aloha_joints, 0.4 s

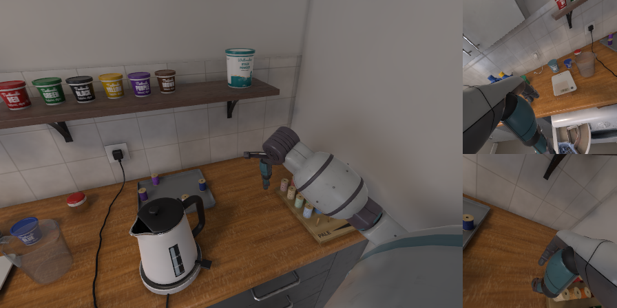R joints 10 51 14 117 27 -94 48, 546 -579 104, -2 -1 -100, 74 -67 -1, 18, tips 21 31 153, 23 85 155, 9 54 93. L joints 9 66 34 134 72 -98 29, 447 455 327, 0 0 -100, -100 0 0, 119, tips 21 14 152, 30 -130 154, 6 -130 154. Torso joints 553. Base. Head -39 32. Camera 119 -57 632, 66 -54 -52, -64 -77 0
[0.157, 1.157, 0.597, 2.346, 1.257, -1.714, 0.503, 1.00, 0.021, 0.014, 0.152, 0.030, -0.130, 0.154, 0.006, -0.130, 0.154, 0.180, 0.886, 0.239, 2.050, 0.476, -1.647, 0.833, 0.15, 0.021, 0.031, 0.153, 0.023, 0.085, 0.155, 0.009, 0.054, 0.093, 0.553, 0.000, 0.000, 0.000, -0.689, 0.551]

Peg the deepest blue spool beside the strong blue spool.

[0.157, 1.154, 0.599, 2.346, 1.258, -1.713, 0.502, 1.00, 0.021, 0.014, 0.152, 0.030, -0.130, 0.154, 0.006, -0.130, 0.154, 0.441, 0.833, -0.021, 1.944, 0.436, -1.631, 0.806, 0.15, 0.021, 0.031, 0.153, 0.022, 0.085, 0.155, 0.009, 0.054, 0.093, 0.553, 0.000, 0.000, 0.000, -0.688, 0.551]
